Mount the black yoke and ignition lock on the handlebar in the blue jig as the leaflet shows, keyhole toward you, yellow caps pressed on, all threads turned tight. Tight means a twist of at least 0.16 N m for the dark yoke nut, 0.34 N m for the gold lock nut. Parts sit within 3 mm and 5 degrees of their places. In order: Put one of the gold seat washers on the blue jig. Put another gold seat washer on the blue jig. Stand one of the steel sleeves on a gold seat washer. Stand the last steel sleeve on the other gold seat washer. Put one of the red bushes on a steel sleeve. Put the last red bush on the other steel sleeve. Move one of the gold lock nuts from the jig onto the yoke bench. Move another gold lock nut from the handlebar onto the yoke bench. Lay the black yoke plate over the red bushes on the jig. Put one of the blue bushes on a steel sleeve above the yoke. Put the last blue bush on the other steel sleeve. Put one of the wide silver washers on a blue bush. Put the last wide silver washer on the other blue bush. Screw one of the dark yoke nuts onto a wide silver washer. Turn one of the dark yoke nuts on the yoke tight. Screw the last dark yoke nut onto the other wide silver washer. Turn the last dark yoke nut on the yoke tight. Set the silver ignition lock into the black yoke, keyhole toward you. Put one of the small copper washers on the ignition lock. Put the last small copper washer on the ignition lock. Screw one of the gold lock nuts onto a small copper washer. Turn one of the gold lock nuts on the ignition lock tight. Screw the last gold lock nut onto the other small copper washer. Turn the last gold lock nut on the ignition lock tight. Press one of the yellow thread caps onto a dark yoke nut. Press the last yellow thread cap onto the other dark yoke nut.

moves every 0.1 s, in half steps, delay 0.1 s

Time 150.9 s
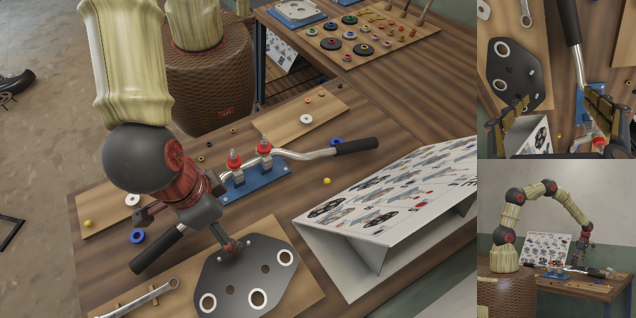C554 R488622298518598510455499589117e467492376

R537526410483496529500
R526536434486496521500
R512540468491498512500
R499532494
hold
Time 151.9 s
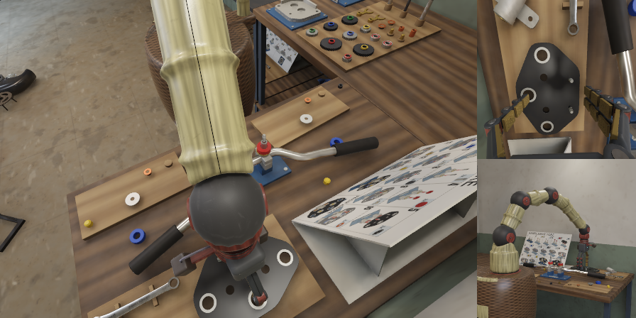C554 R495632280500600500453500588117e478504366

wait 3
R500500502
R500502500
R502504500
R502504500
R500506502
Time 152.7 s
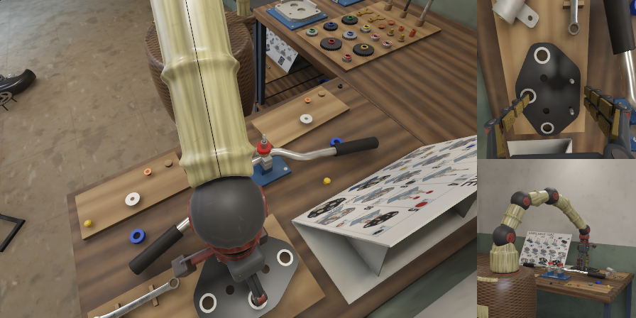C554 R495633280500600500453500588117e478504366

R500506502
R500506502
R500506502
R500506502
R500506502
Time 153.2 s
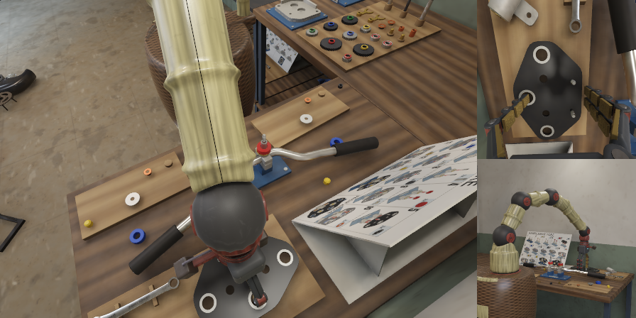C554 R495635280500600500453500588117e478506365

R501504502
hold
hold
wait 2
R500496502500502500460
R500496502500502500460
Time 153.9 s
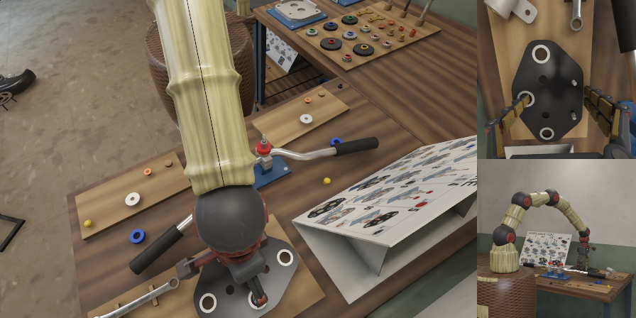C554 R495637280500600500453500588116e478507364

R500496502500500500460
hold
hold
R500498502498500500460
R500498502498500500490
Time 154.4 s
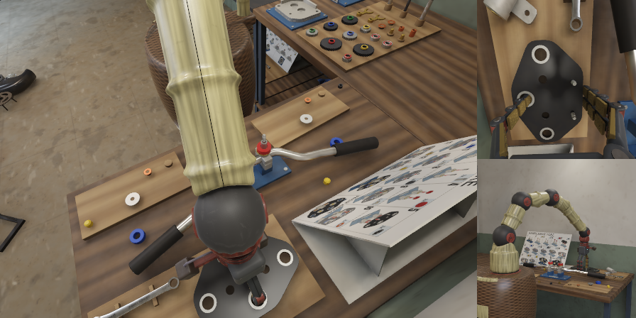C554 R495637280500600500453499588108e478507364

R500498502500500500490
R500498502498500500490
hold
R500492502
R500468502
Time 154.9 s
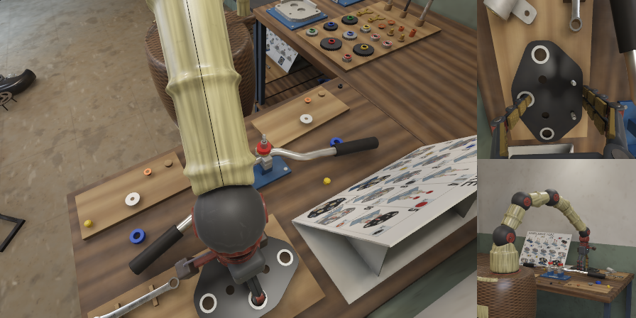C554 R495637280500600500453500588108e478507364

R501434502
R502396509
R501370521
R501378546
R503394565
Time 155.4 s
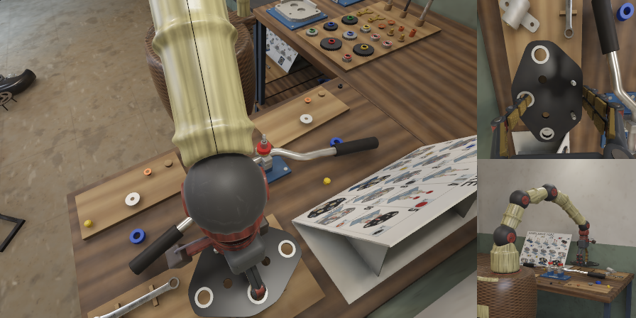C554 R495622282500600500453500588108e477497371

R504420585
R504434594
R503450604
R503458606
R502466610
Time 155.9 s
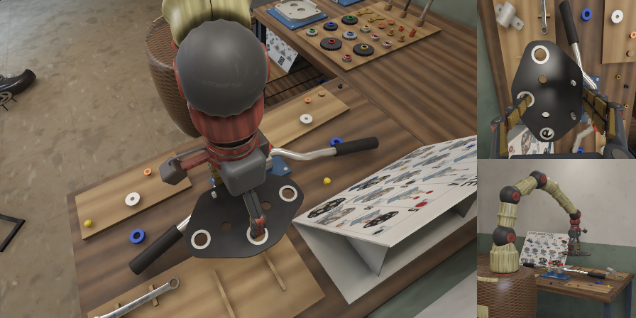C554 R496604303500600499453501588108e475479391

R502468610
R501470612
R502474610
R501486603
R502502591502498499500
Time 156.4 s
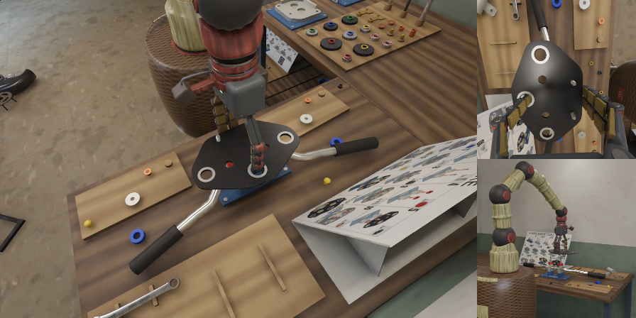C554 R497599332500600499453501588108e472469414

R501516556
R499522522
R498514501e505514489
hold
hold
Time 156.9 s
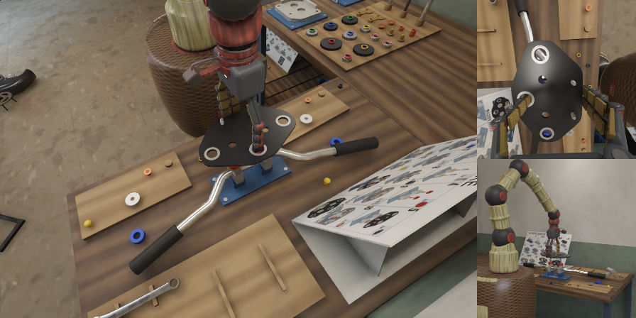C554 R498604344500600501453499588108e471468420

hold
hold
hold
hold
R500490500
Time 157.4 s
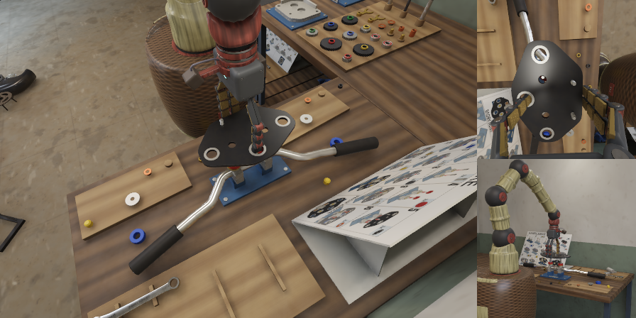C554 R498604344500600501453499588108e471468421

hold
R498488501
hold
hold
R498492500498500500500
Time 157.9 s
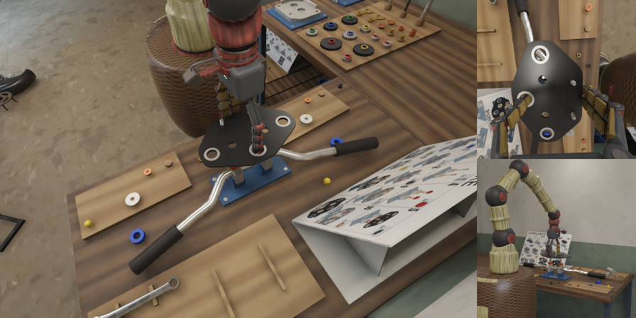C554 R498604344500600501453499588108e471468421

hold
hold
R498494501
R498498500498502500500
R498502500
R498502500
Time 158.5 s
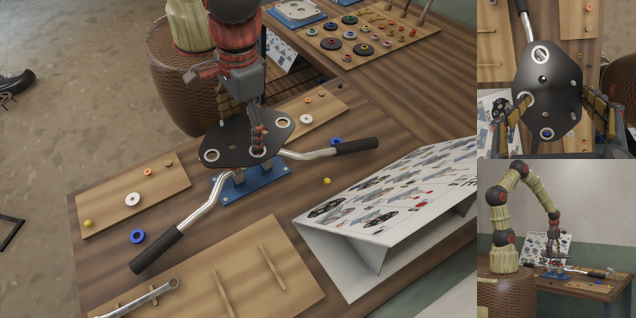C554 R497605344500600500453500588108e471469420

R498502501
R498500501
R498500501
R498502501
R498502501
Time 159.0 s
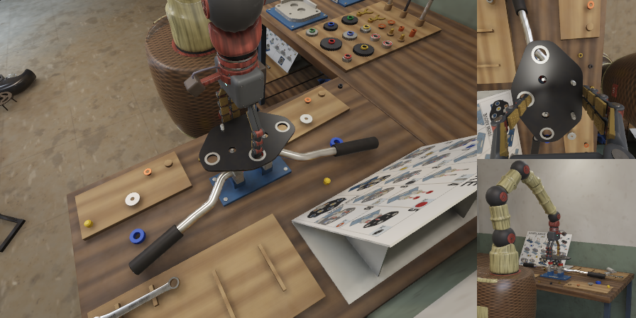C554 R497607344500600500453500588108e472470419

R500502502
R500500502
R498502501
R498502501
R498502501
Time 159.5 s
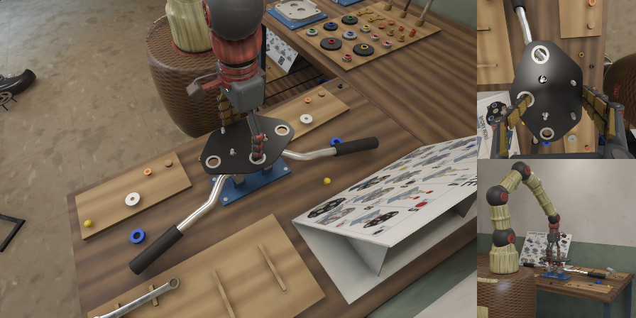C554 R497611344500600500453500588107e472471417

R500500502
R498502501
R498504501
R498508501
R498492500500500500500
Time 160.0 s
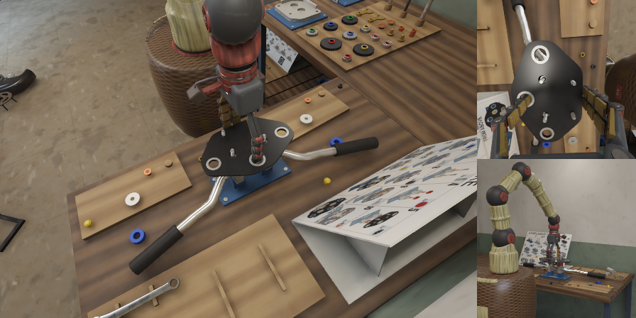C554 R497612344500600499453501588108e473471416

hold
hold
hold
R497492503
hold
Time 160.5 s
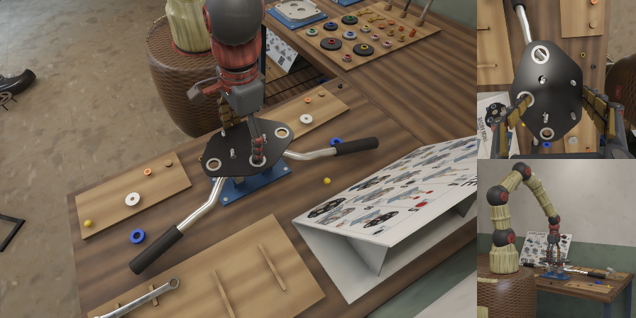C554 R497612343500600499453500588108e473471416

R499490504
R499484504
R498478501
R498478500
hold
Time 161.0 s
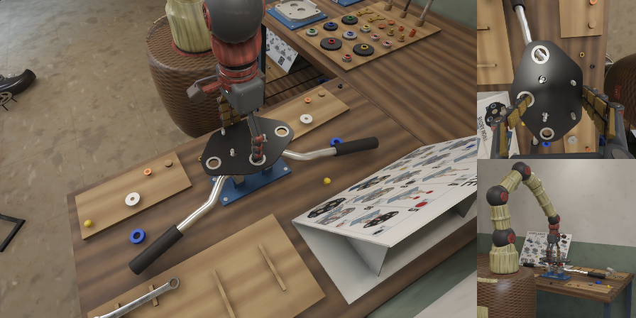C554 R497611344500600500453500588107e472471417

hold
hold
hold
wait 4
R497492503491500494500
R497496505482500489500
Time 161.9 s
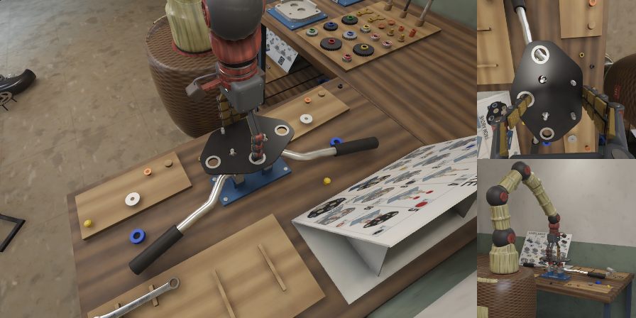C554 R497610344500600500453500588107e472471417

R496498509477500486500
R496500509476500488500
R497500503483500492500
R498500501493500496500
R498500500
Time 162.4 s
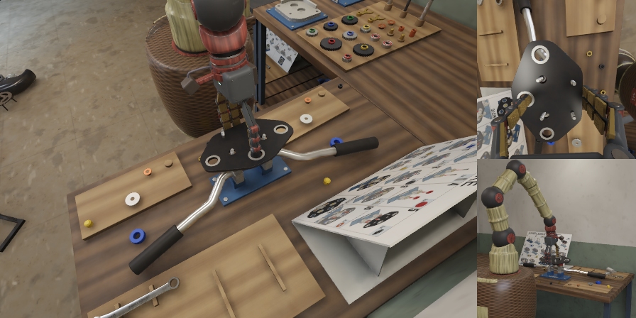C554 R497612345509598483454520587107e469470426

R498498500
R498496501
R500492500
R500492498
R501492496
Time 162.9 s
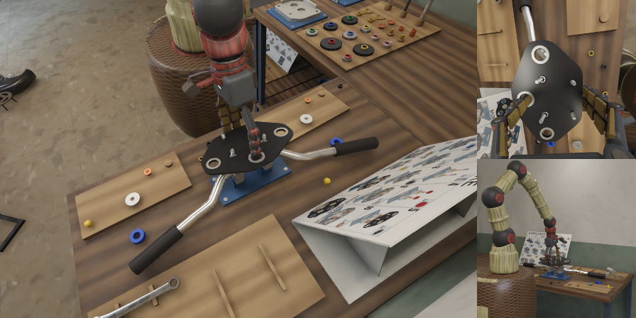C554 R497614344509598483454520587107e469470425

R500492498502500500500
R498490500505500503500
R498488500511500507500
R498488501517500508500
R498488501518500509500
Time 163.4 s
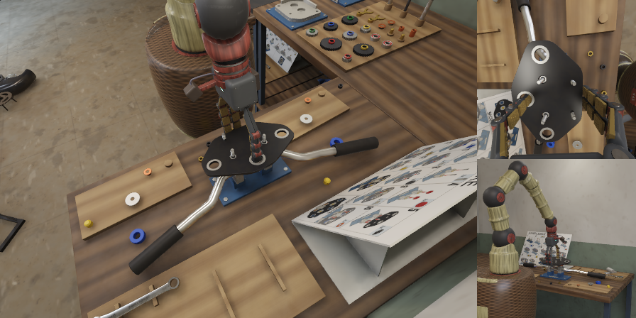C554 R497614344506599487454514588107e470471422

R497490503517500508500
R499494504509500504500
R499500504504500501500
R497504505
R497508505
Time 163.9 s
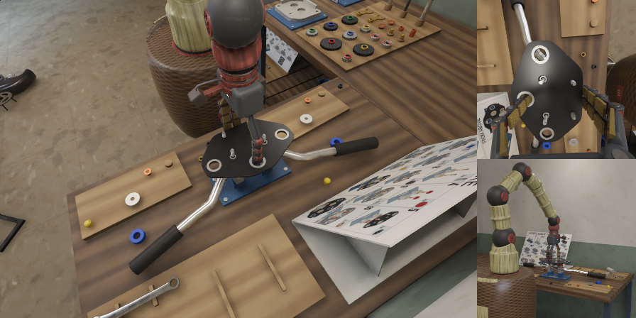C554 R498614344500600499454501589108e473472416

R498504500
R500500500
R500498500
R500502502
hold
